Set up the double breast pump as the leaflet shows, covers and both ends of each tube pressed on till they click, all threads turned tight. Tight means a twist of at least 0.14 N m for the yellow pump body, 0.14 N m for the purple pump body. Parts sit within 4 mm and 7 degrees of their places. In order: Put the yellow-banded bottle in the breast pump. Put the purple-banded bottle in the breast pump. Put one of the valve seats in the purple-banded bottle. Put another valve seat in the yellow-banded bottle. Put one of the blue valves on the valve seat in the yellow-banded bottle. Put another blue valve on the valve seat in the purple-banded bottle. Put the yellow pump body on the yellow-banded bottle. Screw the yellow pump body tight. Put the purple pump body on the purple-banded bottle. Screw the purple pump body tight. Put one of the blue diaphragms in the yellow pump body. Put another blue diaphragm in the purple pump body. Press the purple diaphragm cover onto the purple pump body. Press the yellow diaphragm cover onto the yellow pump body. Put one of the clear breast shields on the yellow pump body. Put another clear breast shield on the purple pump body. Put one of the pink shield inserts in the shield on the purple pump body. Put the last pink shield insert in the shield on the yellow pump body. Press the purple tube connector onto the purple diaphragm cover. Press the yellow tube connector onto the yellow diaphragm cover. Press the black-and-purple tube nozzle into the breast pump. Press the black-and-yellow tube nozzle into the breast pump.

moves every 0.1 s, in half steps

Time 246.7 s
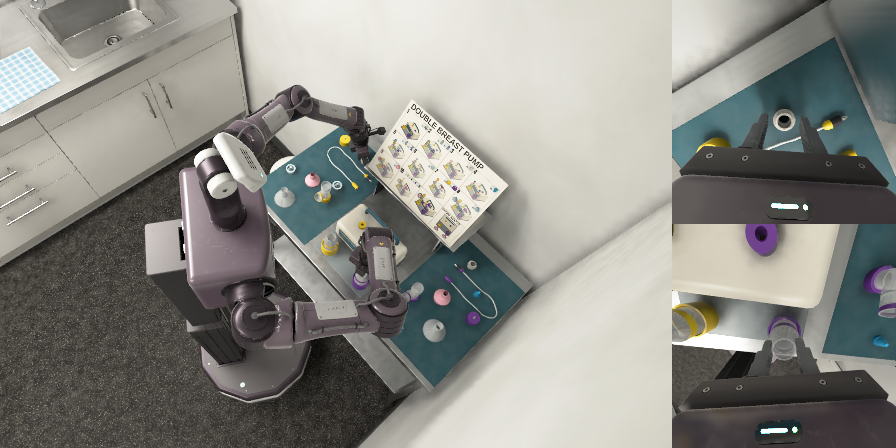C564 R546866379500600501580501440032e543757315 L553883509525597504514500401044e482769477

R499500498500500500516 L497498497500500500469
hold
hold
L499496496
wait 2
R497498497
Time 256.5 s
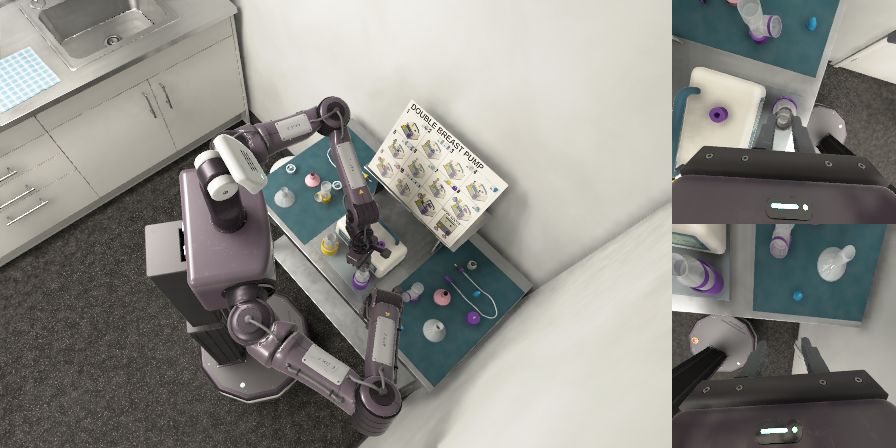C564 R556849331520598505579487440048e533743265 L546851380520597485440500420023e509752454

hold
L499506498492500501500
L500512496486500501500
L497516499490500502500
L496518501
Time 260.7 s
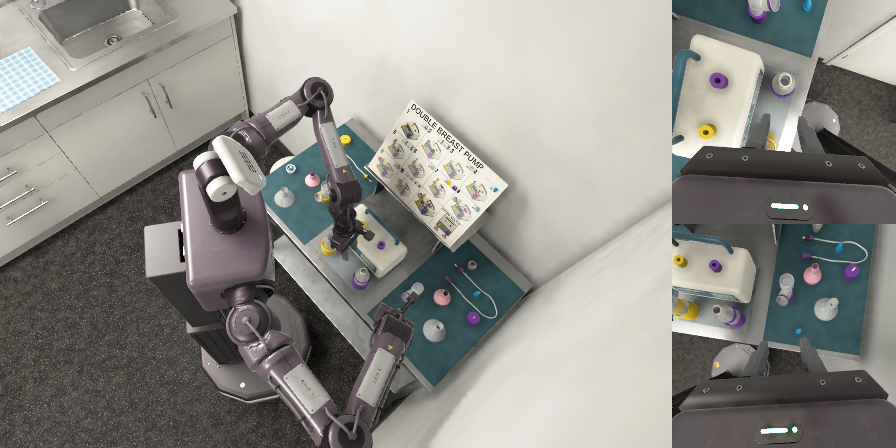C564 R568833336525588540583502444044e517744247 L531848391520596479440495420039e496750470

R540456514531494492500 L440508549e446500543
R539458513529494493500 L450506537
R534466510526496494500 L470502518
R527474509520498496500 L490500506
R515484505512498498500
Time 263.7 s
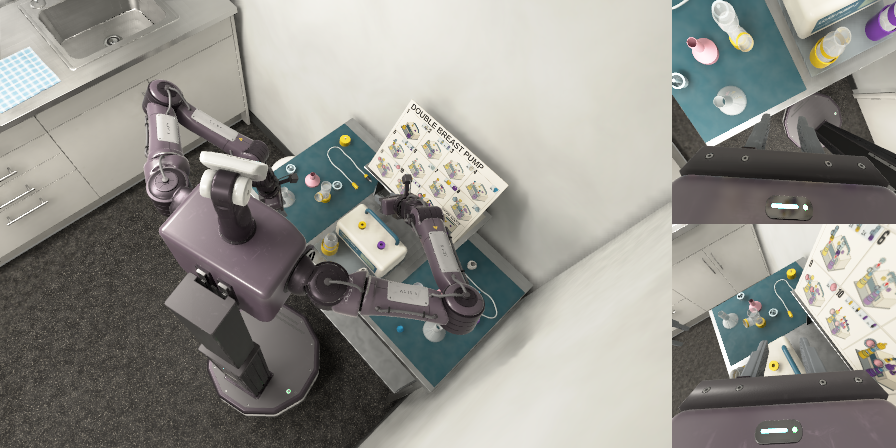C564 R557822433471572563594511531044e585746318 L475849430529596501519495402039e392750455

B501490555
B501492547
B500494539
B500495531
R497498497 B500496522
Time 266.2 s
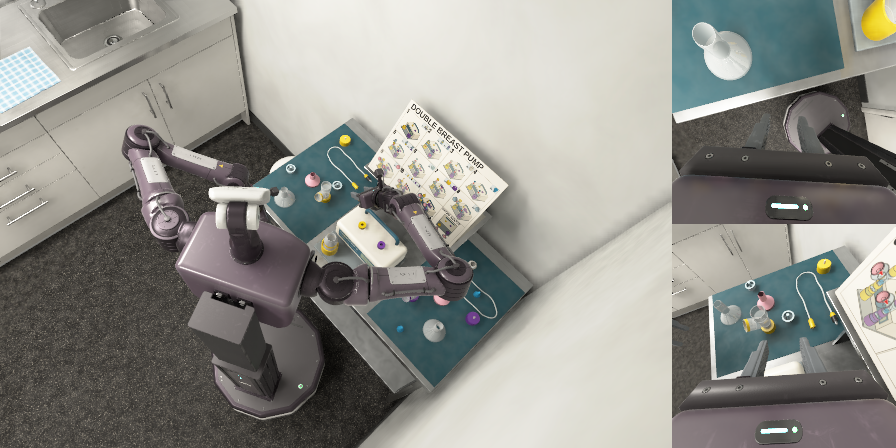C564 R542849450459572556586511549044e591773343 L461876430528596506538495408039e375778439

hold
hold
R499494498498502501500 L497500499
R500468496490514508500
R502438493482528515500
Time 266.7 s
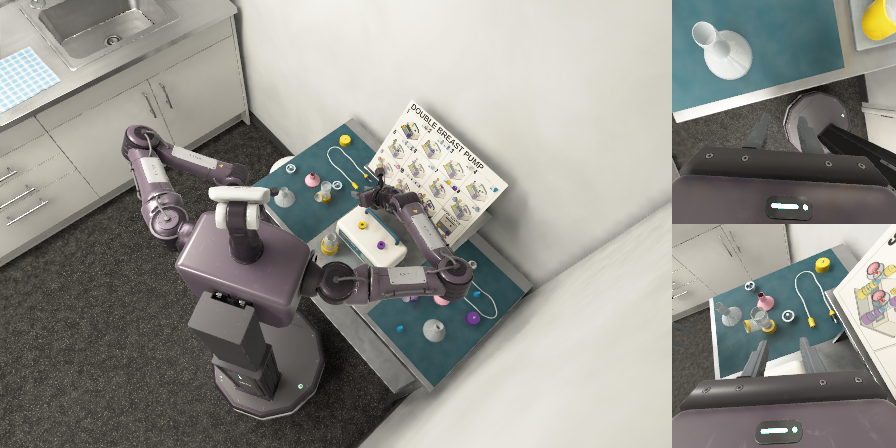C564 R542846450460573555588515544044e591772342 L461876430528596506538495408039e375778439

R508416486476538520500
R515406479473544524500
R526408466472548526500
R536416456472550526500
R548430443473550524500
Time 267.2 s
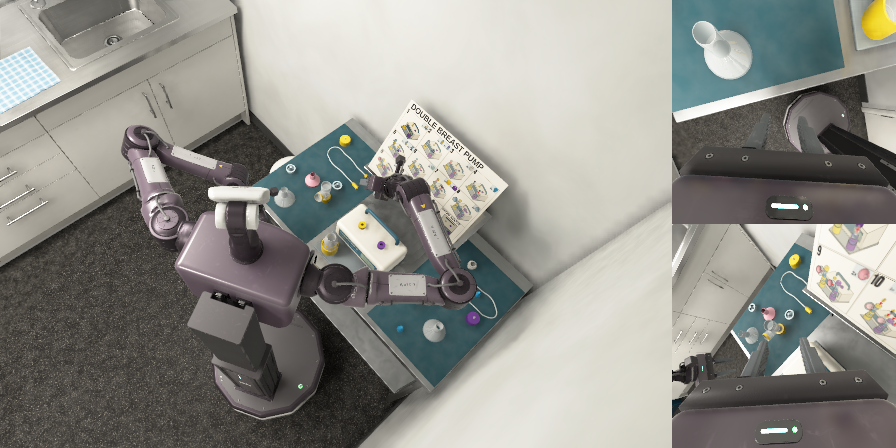C564 R548822443465578552591542498044e591769333 L461876430528596506538495408039e375778439

R557446433473550524500
R563464424475550523500
R568480420475550523500
R569494417475552523500
R566504421476552522500
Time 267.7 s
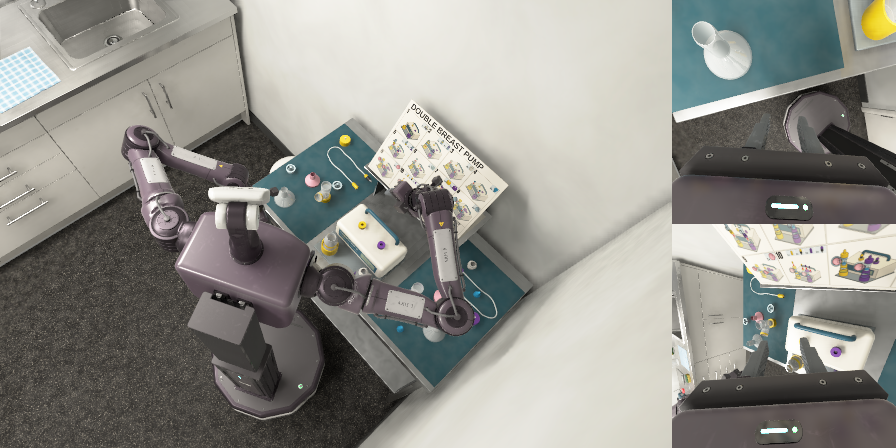C564 R566814423472583548566553447044e588774317 L461876430528596506538495408039e375778439

R554508436481542516500
R541508450485532512500
R535508458489528511500
R535508458489528511500
R549512449485536512500e488490468
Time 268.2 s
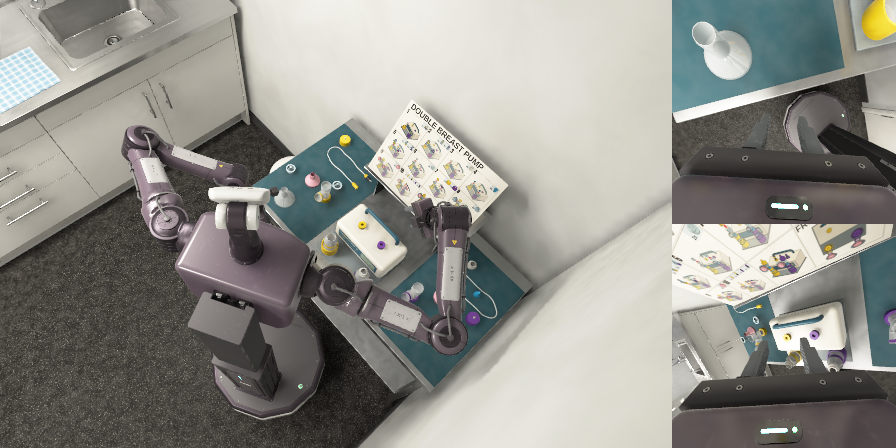C564 R579816408476586545536551422044e585779308 L461876430528596506538495408039e375778439

R562516439482546515500e483476462
R574522437483552517500e482474466 Le503500503
R580526441483554517500e484476476
R584532450483554517500e493474488
R588538461482556515500e501472504
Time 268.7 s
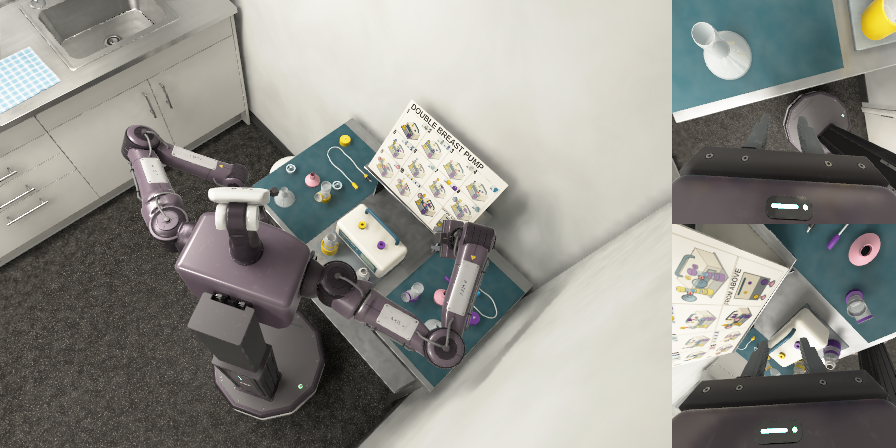C564 R601823393483590541486539409044e581772299 L461876430528596506538495408039e375777439

R589546474482558515500e509472518
R589550487486558514500e515476533
R586554501486558514500e524498546
R584558512488558513500
R581562520490558513500
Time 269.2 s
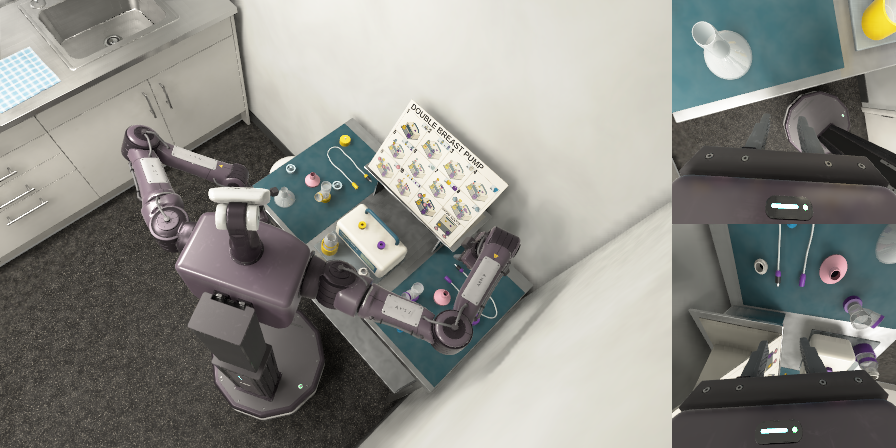C564 R626837391490593535434520428044e585769309 L461876430528596506538495408039e375777439

R577566522489560511500
R571572522489560511500
R564576520491560510500
R556582517491560510500
R546588514493560509500
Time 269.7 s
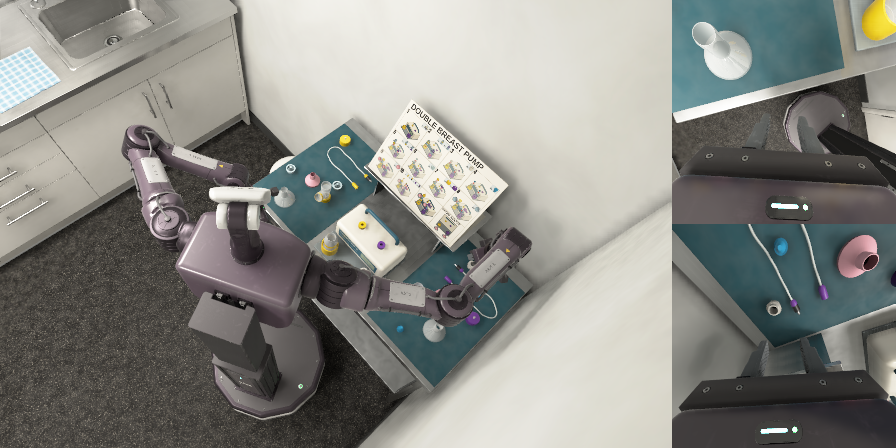C564 R646858396497596529403505475044e590781329 L461876430528596506538495408039e375777439

R530586512494554507500
R516576507495546504500
R505548502497530503500
R500520500498514501500
hold
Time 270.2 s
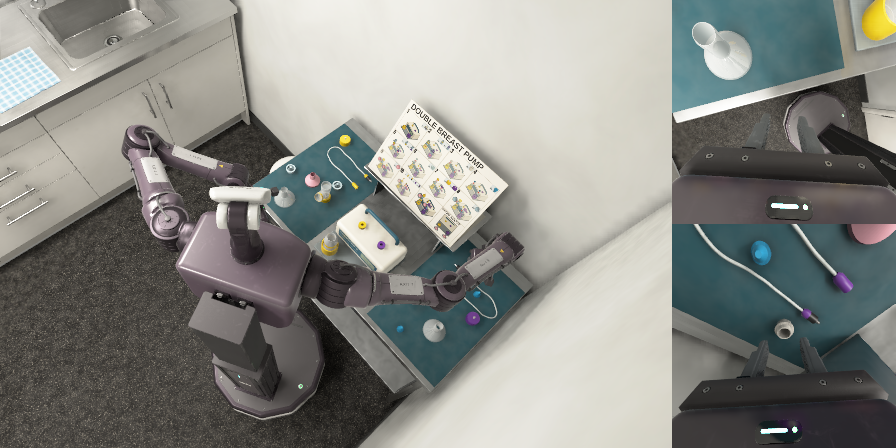C564 R651875398502597525401500511044e590788340 L461876430528596506538495408039e375777439

R494498500
hold
hold
hold
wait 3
R495496498
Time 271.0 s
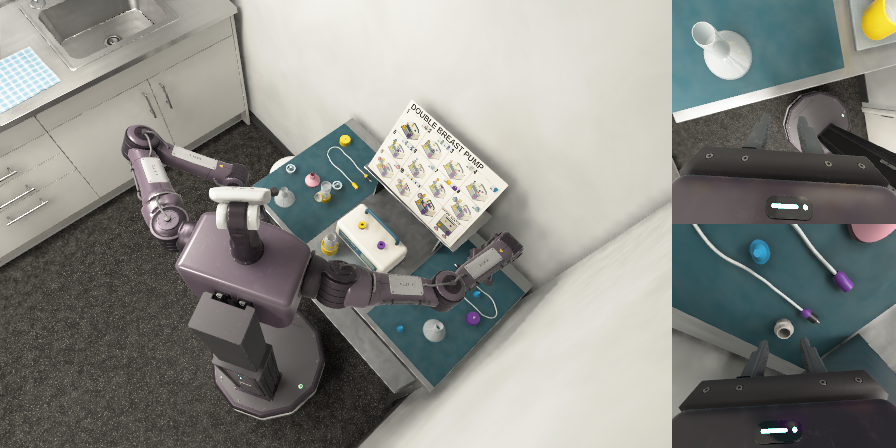C564 R651876398503597525401500511044e590788340 L461876430528596506538495408039e375777439

hold
hold
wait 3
R495518498
R495534498502502499500
R495536498
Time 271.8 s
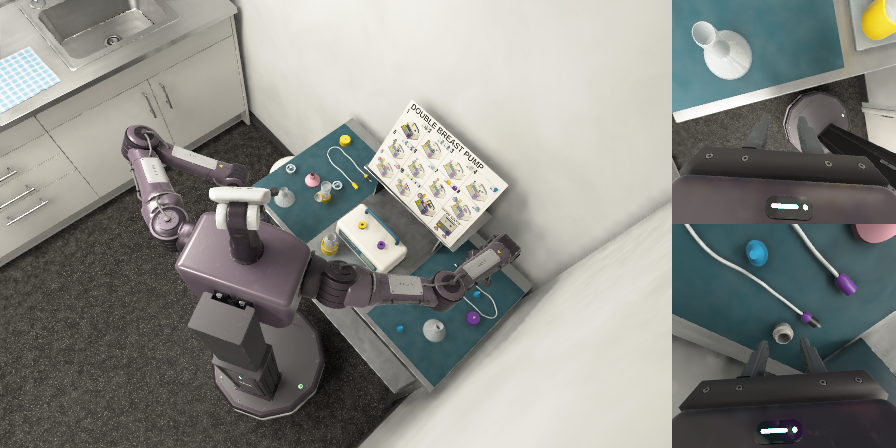C564 R651880398503597526401500511044e590790340 L461876430528596506538495408039e375777439

R499526496
R497512497
hold
hold
hold
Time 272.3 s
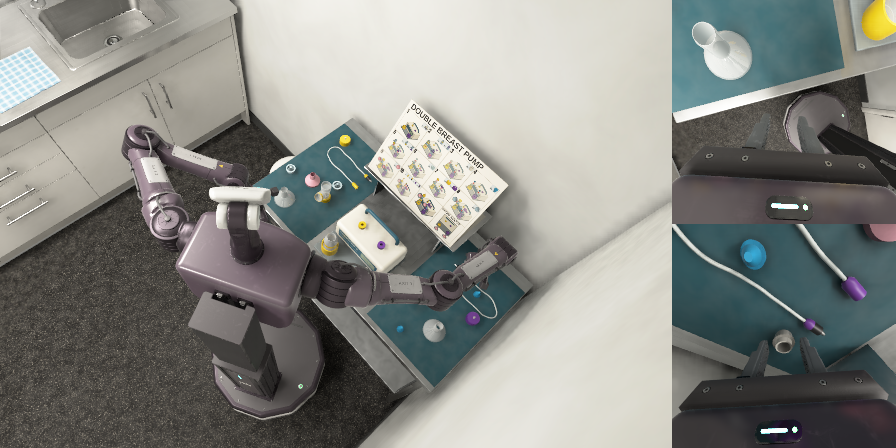C564 R651884398503597526401500512044e589792341 L461876430528596506538495408039e375777439

R497498499500500500469
hold
hold
hold
R495496498
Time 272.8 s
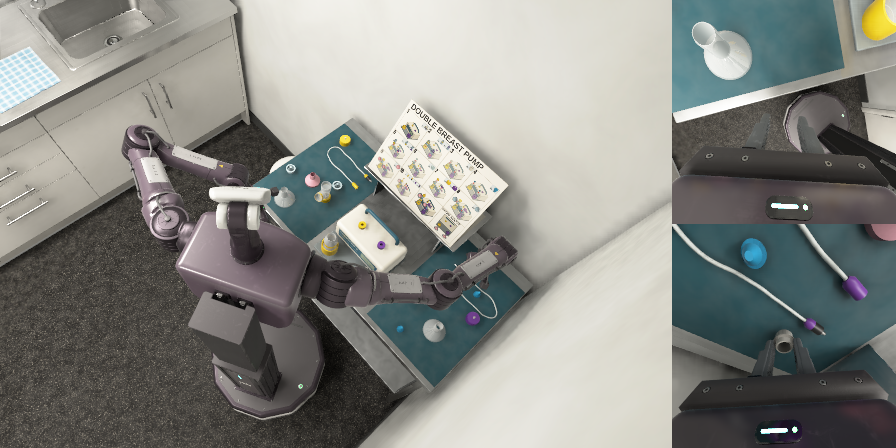C564 R651884398503597526401500512024e589792342 L461876430528596506538495408039e375777439

hold
R494492496500498500500
R486468492499492498500
R474442489497486497500
R450430476495476498500
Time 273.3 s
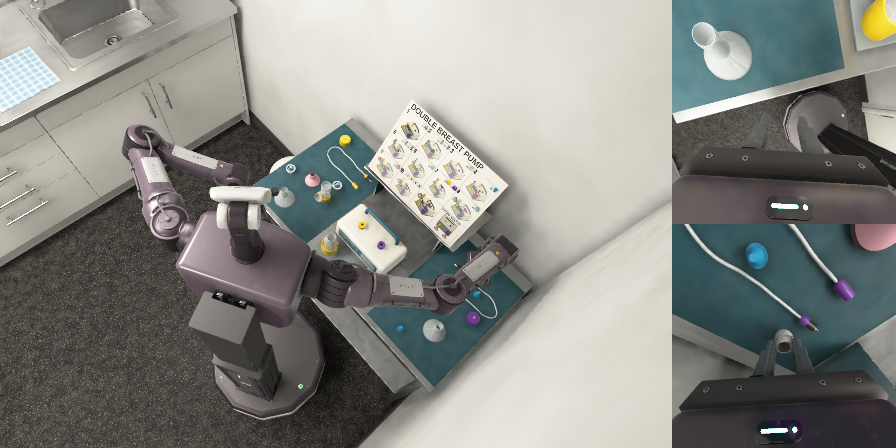C564 R649877397503597525400501506023e590788335 L461876430528596506538495408039e375777439

R428430468495466498500
R415432462495462498500
R412436461493462498500
R413442463493462498500
R412444466496462500500e482460449
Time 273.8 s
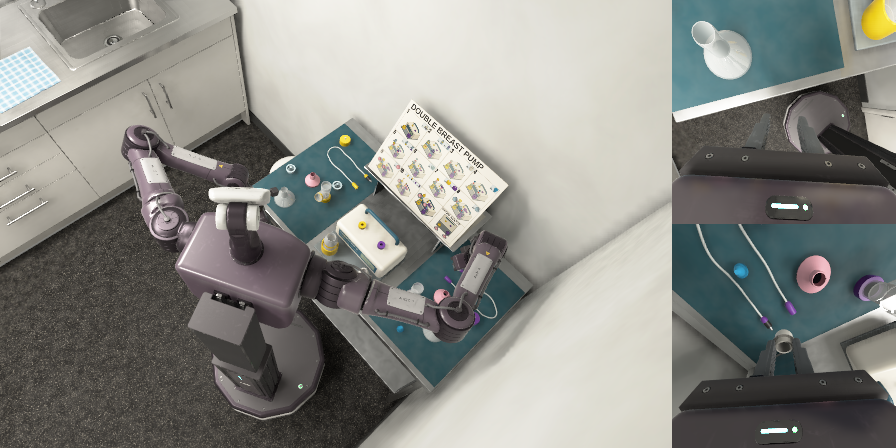C564 R627860387498598519404504472023e587772315 L461876430528596506538495408039e375777439

R409444469496462500500
R404444475496462500500
R401448483494462500500
R401450493496462501500e488476485
R400454502496460501500e492468495
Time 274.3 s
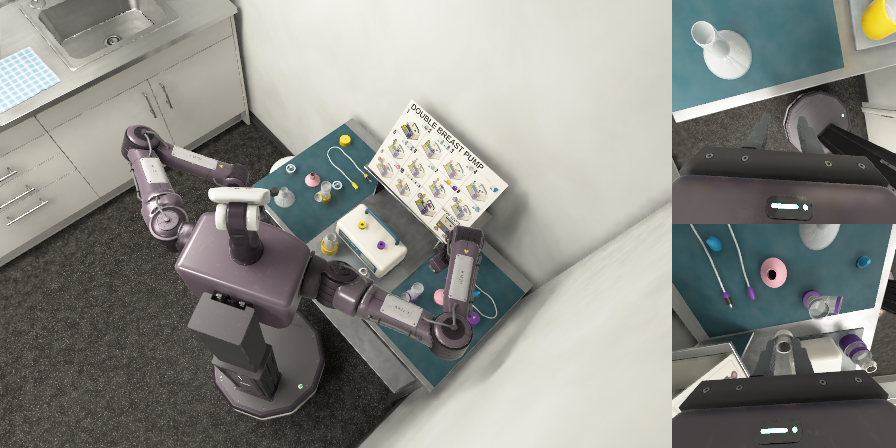C564 R602845381493599513420503439023e582762304 L461876430528596506538495408039e375777439

R398456508496460501500e496468506
R400460518497462503500e503474518
R400462524497462503500e511484528
R401466528497464503500e518496536
R407470532500466504500e523512549
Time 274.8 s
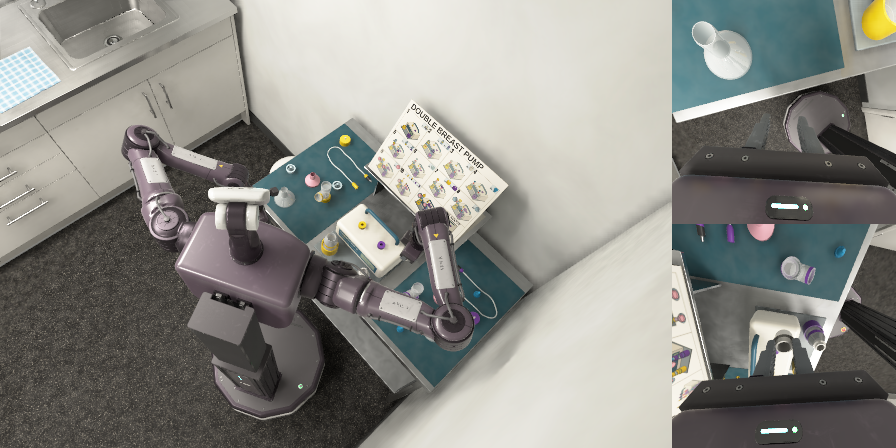C564 R574834386489599506448499415023e583756309 L461876430528596506538495408039e375777439

R423478528500470504500e524520551
R440482523499476503500e521514548
R449484522501480502500e510490543
R447484523501480504500
R429478532501472504500
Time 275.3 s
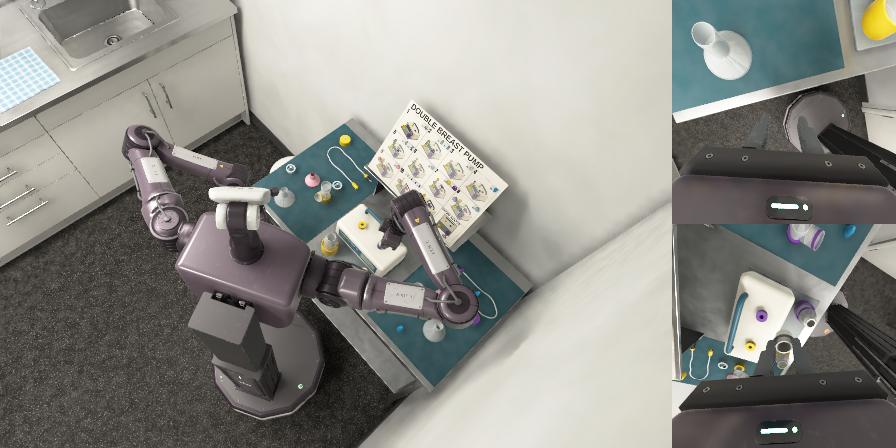C564 R557830393485599502469497405023e586754321 L461876430528596506538495408039e375777439

R408478540501466504500
R399486544500462506500
R400496545501462508500
R404514546503462507500
R411534541503462507500
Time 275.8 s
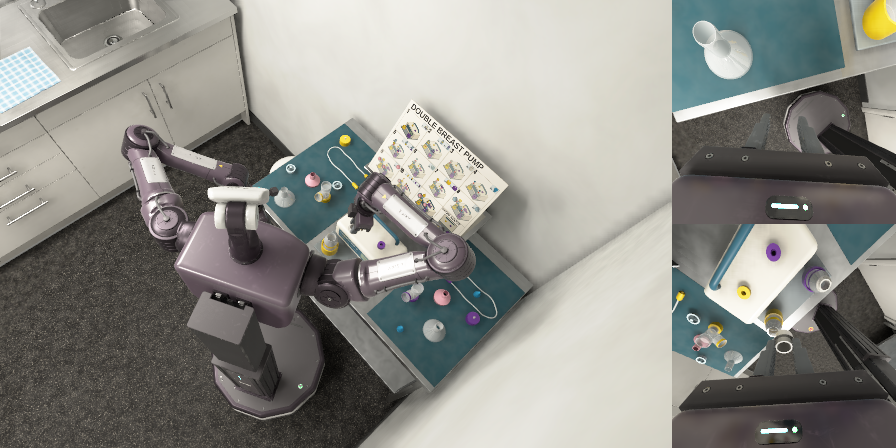C564 R531829405481598496504496400023e578733345 L461876430528596506538495408039e375777439

R427558533503462507500e477500606
R446578525504464509500e493532597
R469584514504468509500e499542580
R487574505505474507500e496536557
R496546501503484503500
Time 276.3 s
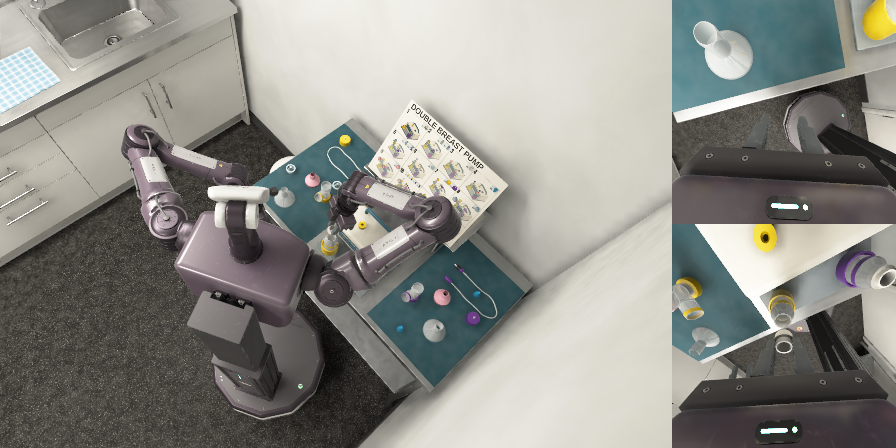C564 R518848411476596490536499407023e575739368 L461876430528596506538495408039e375777439

R500520500503492501500
hold
R499500498
R499500498
hold
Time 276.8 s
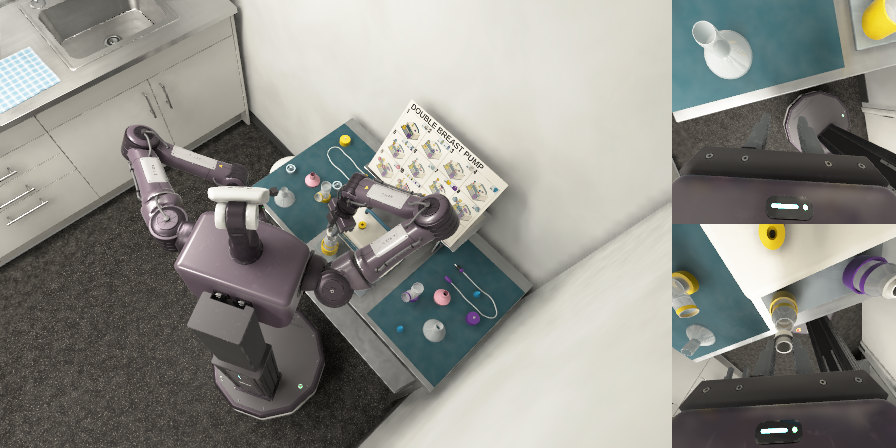C564 R518851411476596490539500408023e574740370 L461876430528596506538495408039e375777439

hold
hold
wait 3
R503500497
hold
hold
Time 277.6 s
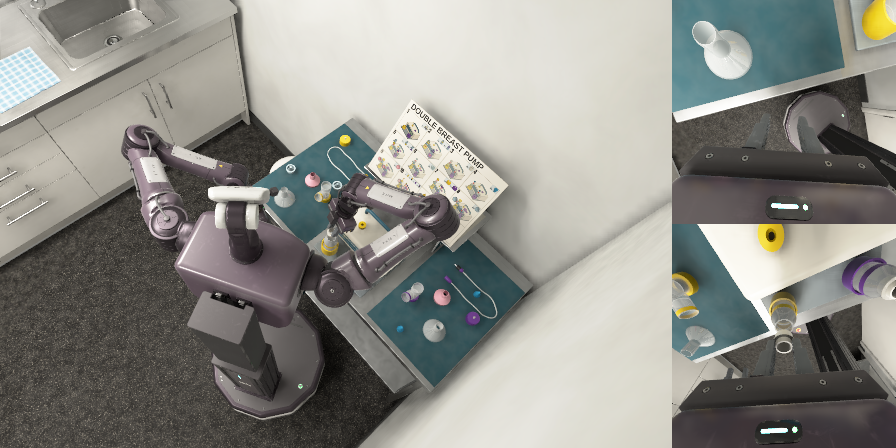C564 R518851411476596490539500408023e574740370 L461876430528596506538495408039e375777439

hold
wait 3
R501512497
R500524496
R501524497
R499518498
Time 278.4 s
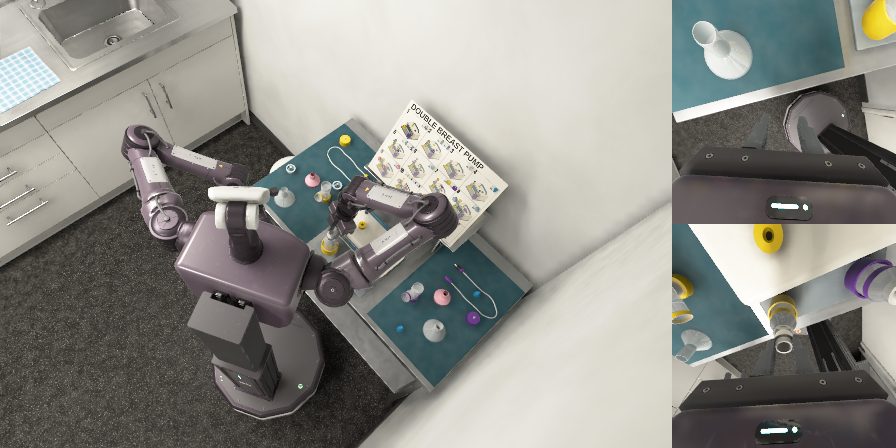C564 R518856411476596490539500408023e574742372 L461876430528596506538495408039e375777439

R499514498
R499512498
R499514498
R499516498
R499516498
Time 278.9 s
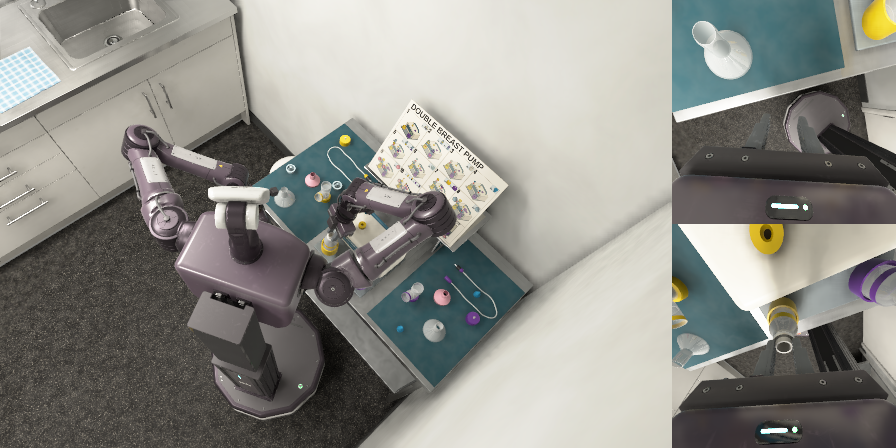C564 R518860411476596490539500408023e574744374 L461876430528596506538495408039e375777439

R499514498
R501516497502500499500
R501520497501500497500
R501522497
R501524497
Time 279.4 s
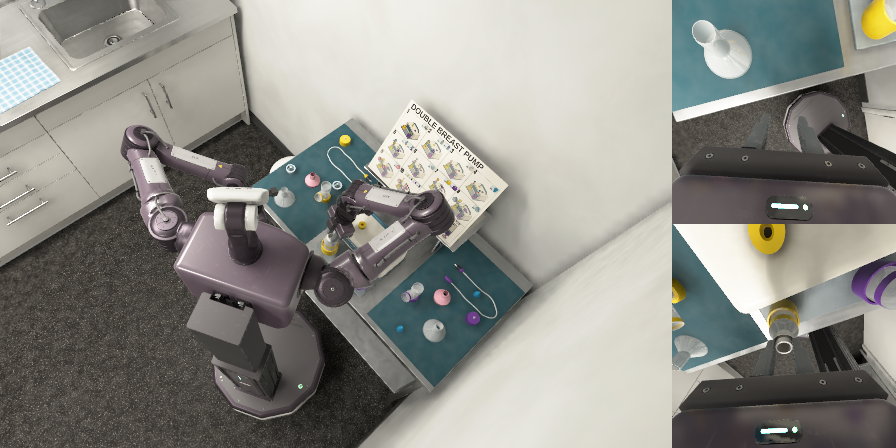C564 R518862411476597490540501408023e574745376 L461876430528596506538495408039e375777439

hold
hold
R502512495
R502504495
R500498496
R500494496500500500500
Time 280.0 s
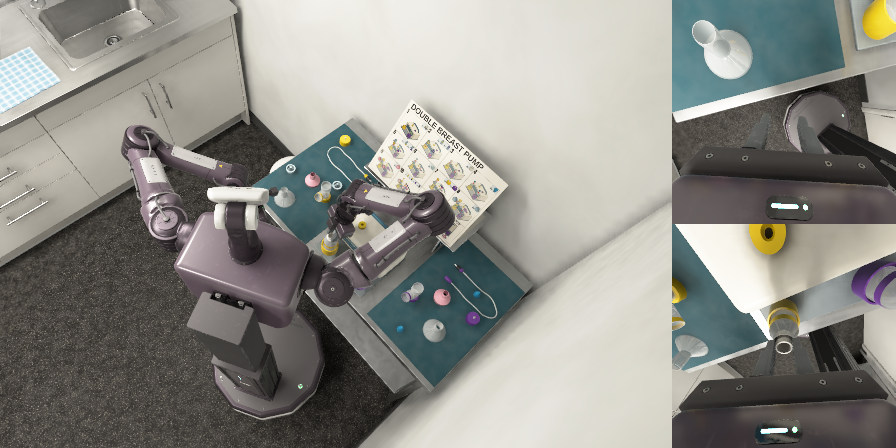C564 R518862411476597490540501408023e574745375 L461876430528596506538495408039e375777439

hold
hold
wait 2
R499498498500500500515
hold
hold
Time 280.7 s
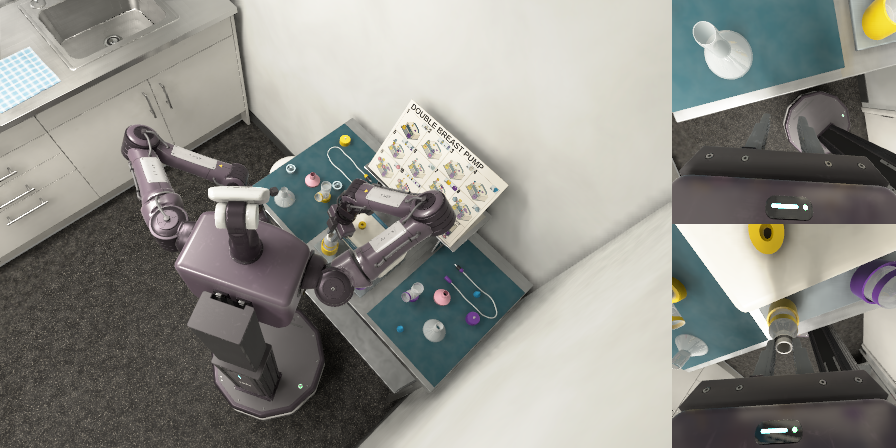C564 R518861411476597490540501408023e574744375 L461876430528596506538495408039e375777439

hold
hold
hold
R501496497500502500500
R513474495499508498500
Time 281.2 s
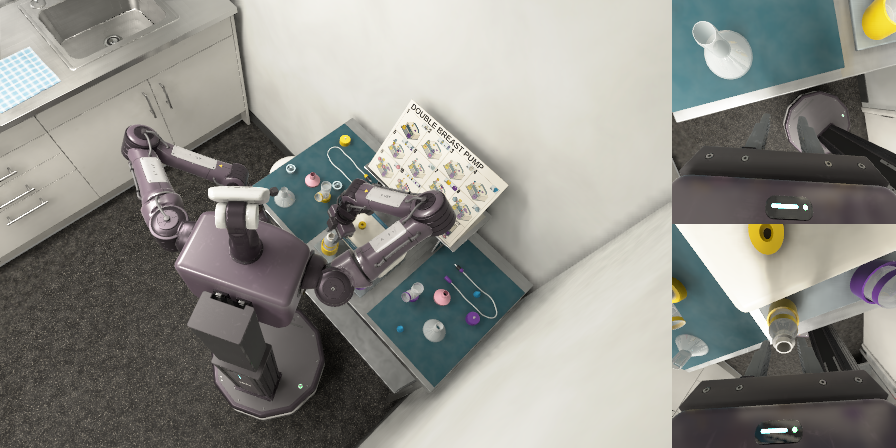C564 R519861411476597490539501408038e574744375 L461876430528596506538495408039e375777439

R530452488499514498500
R559454479500524496500
R587468470500532494500
R601480467498536494500e539516401
R603486466498538494500e534528401
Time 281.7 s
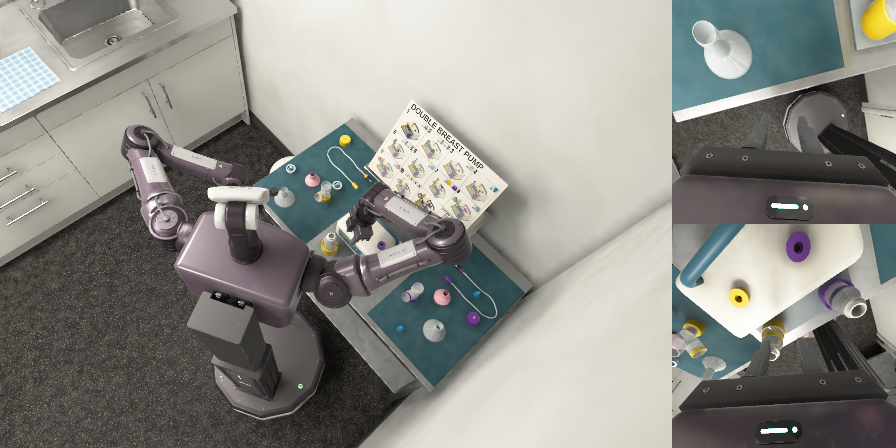C564 R537851405478597496515499401038e583743352 L461876430528596506538495408039e375777439

R603488466499540492500
R603490466499540492500
R605494466500538494500
R605496466500538496500
R593500468499536496500e501540437
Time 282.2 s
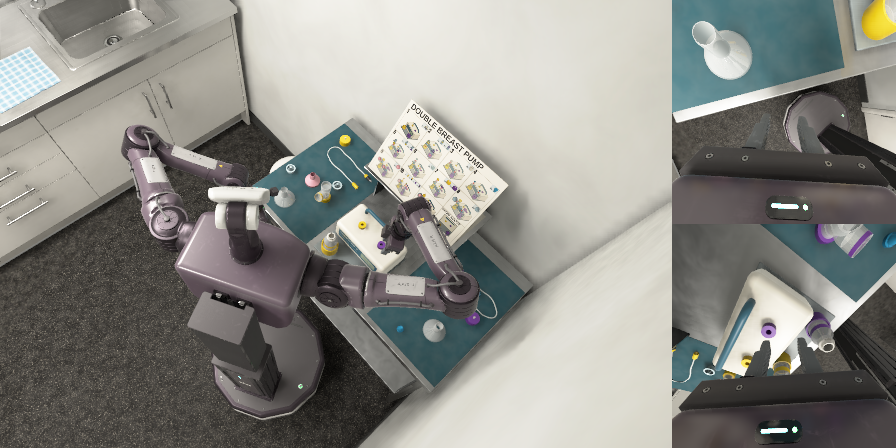C564 R565849397482598503478499402038e588759324 L461876430528596506538495408039e375777439

R583504470499532496500e489484466
R586504469500532494500e483458472
R593506468500534496500e485466478
R598512466501538497500
R602518465502540499500
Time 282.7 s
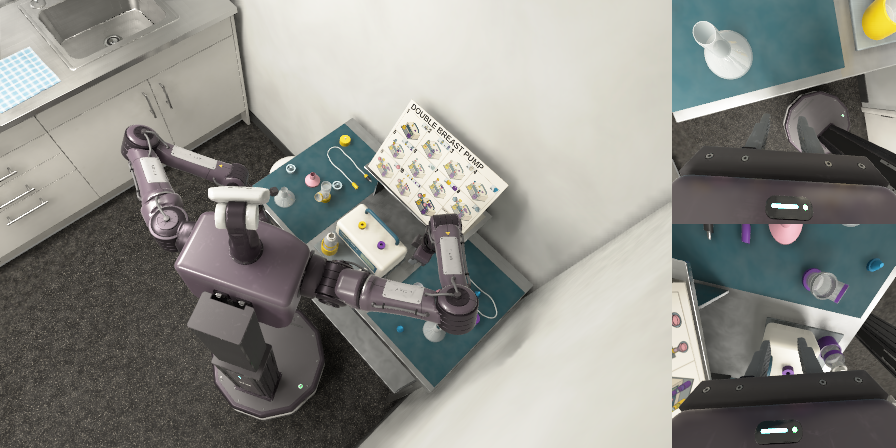C564 R588851390485599508451500413038e584752316 L461876430528596506538495408039e375777439

R600522465502538499500
R598524466504538499500
R595526469504538499500
R595528469502538499500
R595532467503538501500
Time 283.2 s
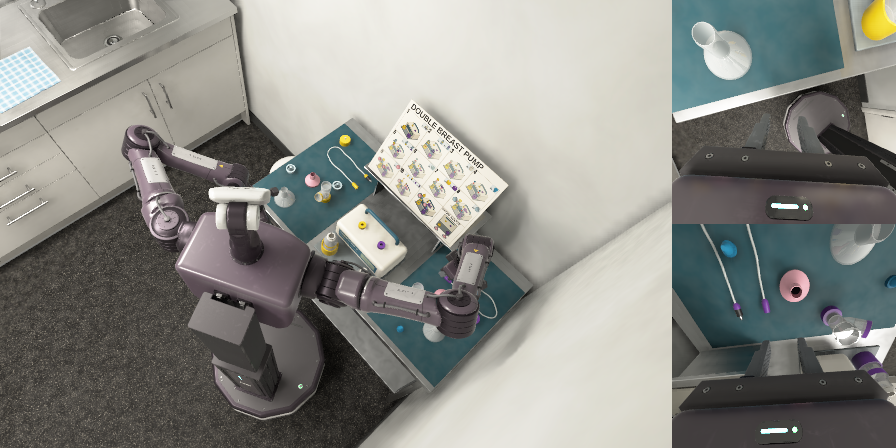C564 R619859381490598516420502440038e585756316 L461876430528596506538495408039e375777439

R593534468505538502500
R590534472505538502500
R586532473504536500500
R580530473504532499500
R567532474504528500500
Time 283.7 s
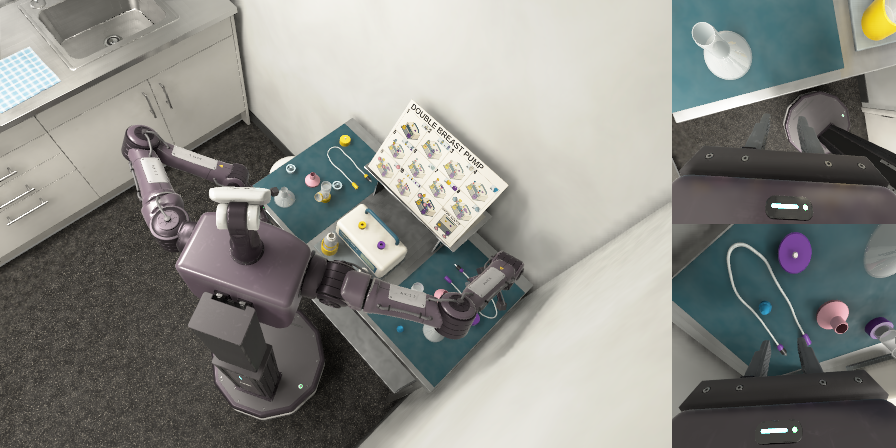C564 R645869374495597523404502471038e589774319 L461876430528596506538495408039e375777439

R551534476503526503500
R527526487501518504500
R509512496
R501502497499502498500
hold
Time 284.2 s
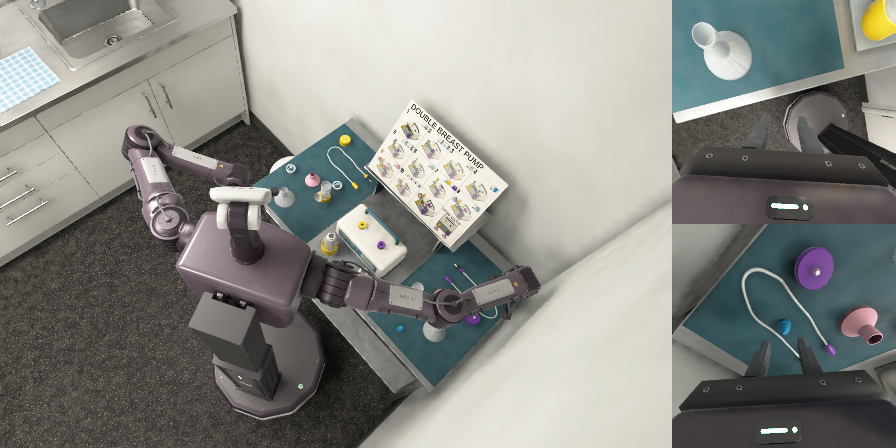C564 R653875371496597525401500484038e589790328 L461876430528596506538495408039e375777439

hold
hold
hold
hold
hold
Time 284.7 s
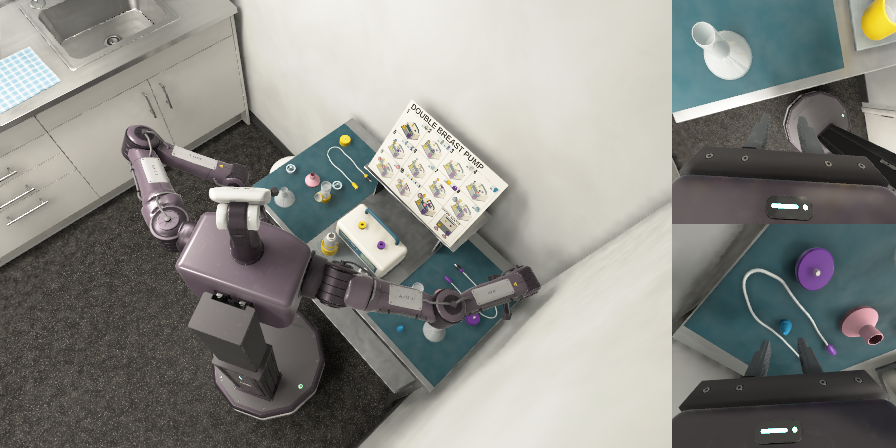C564 R654875370496597525401500485038e589790328 L461876430528596506538495408039e375777439

hold
hold
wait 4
R491496499
R489496500
hold
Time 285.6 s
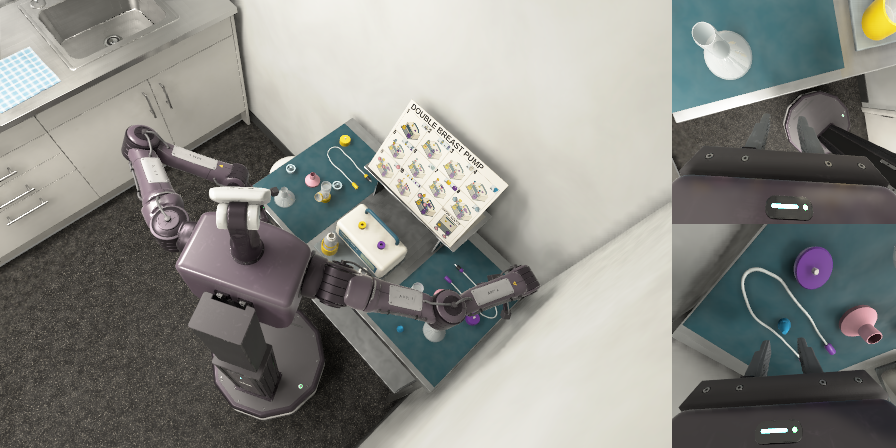C564 R653875371496597525401500485038e589789327 L461876430528596506538495408039e375777439

hold
hold
R494516496
R492532495500502500500
R492536497
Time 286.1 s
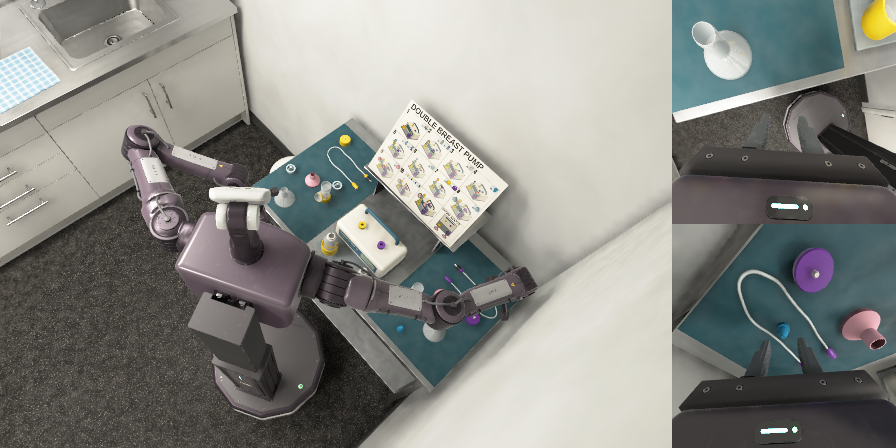C564 R653878370496597525401500485038e589791327 L461876430528596506538495408039e375777439

R495530498
R495526498
R495520498
hold
R495500498
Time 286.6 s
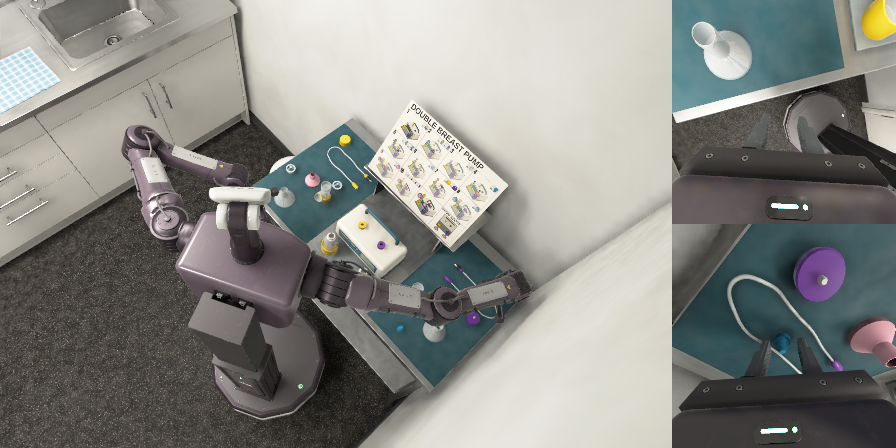C564 R652886370496597525401500485038e588795331 L461876430528596506538495408039e375777439

hold
hold
R495496498500500500476
hold
hold
hold
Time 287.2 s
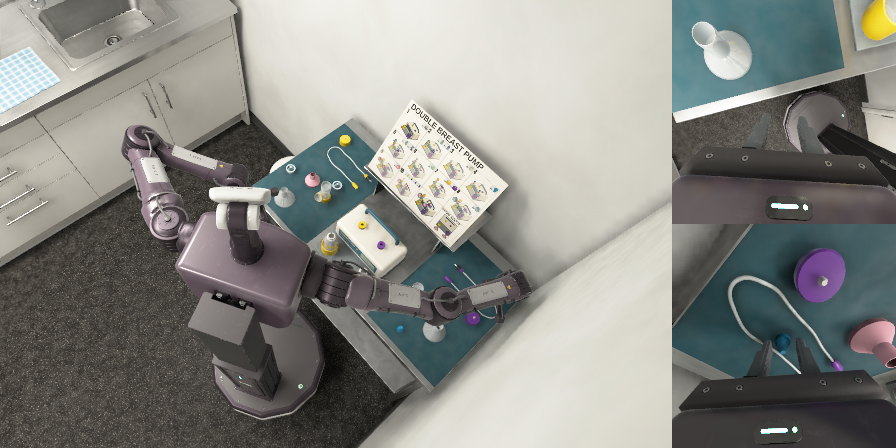C564 R652885370496597525401500485027e588795331 L461876430528596506538495408039e375777439

hold
hold
R489484500503500501500
R475460503503500503500
R469452503503500503500
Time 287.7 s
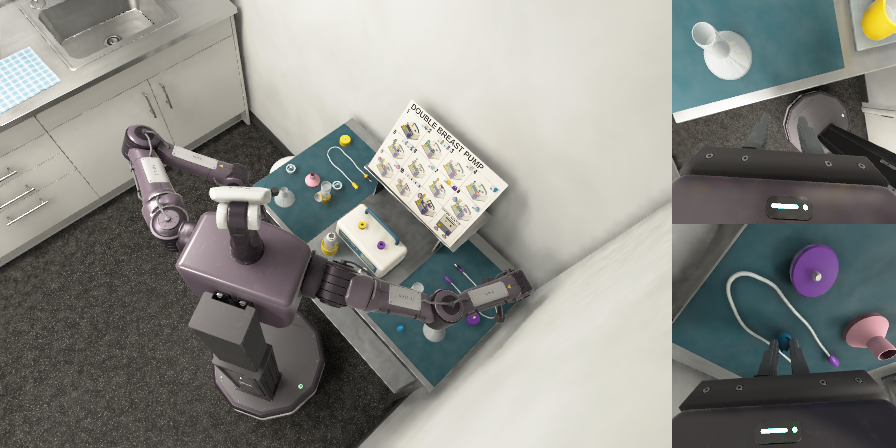C564 R651882371495596527401499485015e588792326 L461876430528596506538495408039e375777439

R467466504503500503500e502456461
R477478502504502500500e501438470
R474484506504500500500e504414483
R462488513504496505500e503416503
R460488507e498432507
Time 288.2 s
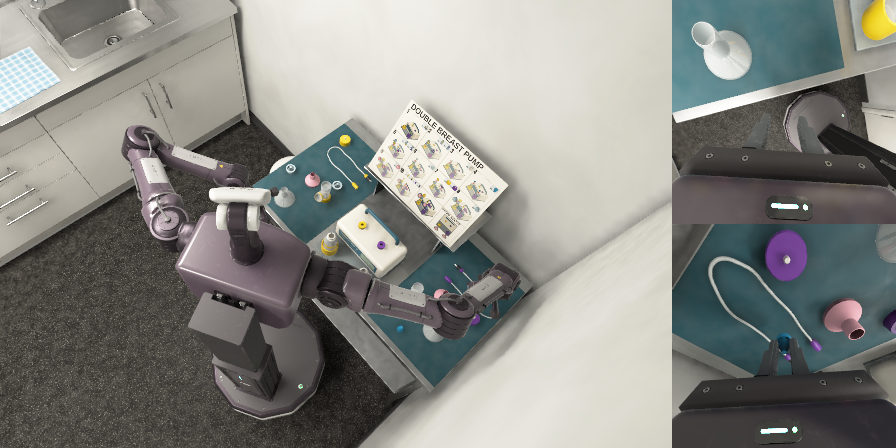C564 R644876373492595529401497485015e589773320 L461876430528596506538495408039e375777439

R465486505503498503500e497448503
R467480504506500504500e495460498
R442476512507500506500e490452491
R412466523510498509500
R398462525511498511500
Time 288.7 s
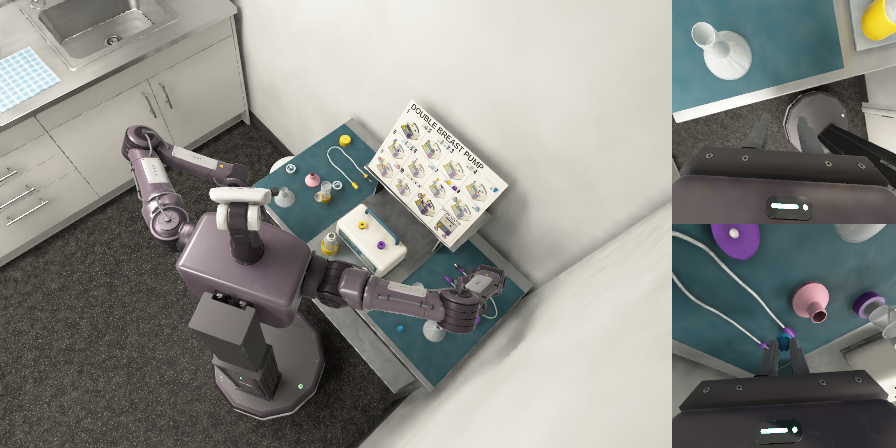C564 R629871377487593534402492483015e586757318 L461876430528596506538495408039e375777439

R394462526511498511500
R395464528511496511500
R398466529511496511500
R399468528511496511500
R397466527511498513500
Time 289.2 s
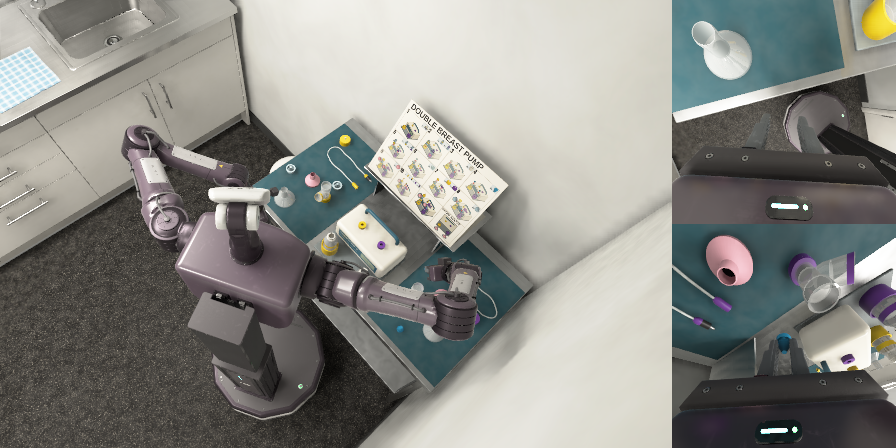C564 R601861385476587543403484479015e580746311 L461876430528596506538495408039e375777439

R397464527511498513500
R397466527513496510500
R397466527513496510500
R398466529511498511500
R398468529511498511500
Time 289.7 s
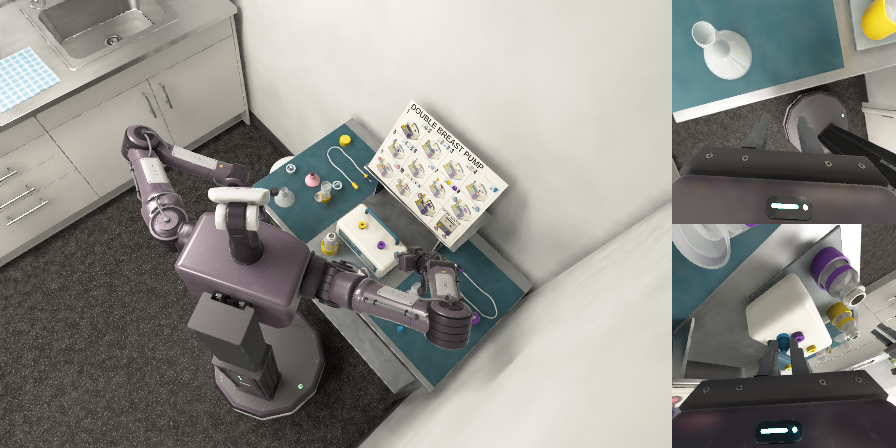C564 R572852393467579551406476475015e575742306 L461876430528596506538495408039e375777439

R399470527511496511500e497498497
R412474523511496511500
R427482518507498508500
R457490510504500505500
R484494502
